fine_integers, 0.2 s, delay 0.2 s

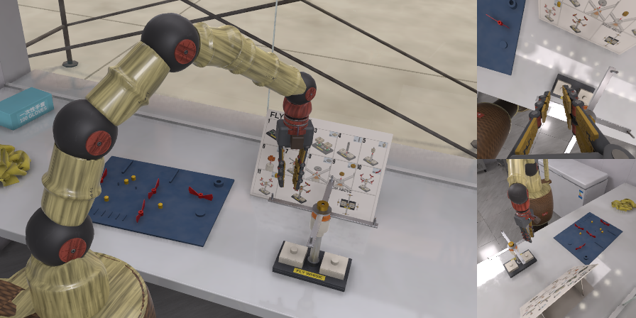R 584 -319 261, -1 -1 -100, 45 -89 0, 28. Base. Camera -560 -587 1094, 78 29 -55, 37 -93 4
58359,-31945,26052,30532,7248,-120,2793,0,0,0

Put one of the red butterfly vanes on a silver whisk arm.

61464,-23226,21516,29266,11355,-82,2794,-4,-12,2
